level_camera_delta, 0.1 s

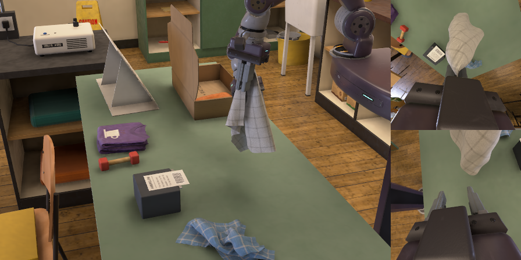R 175 654 1338, 17 73 -66, -97 -1 -26, 54. L 121 477 1159, -13 99 -4, 81 8 -58, 6. Base. Camera 815, 0 47 89, 100 1 0

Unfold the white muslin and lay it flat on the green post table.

R502501499499500499497 L500500501497513500495 B500500500
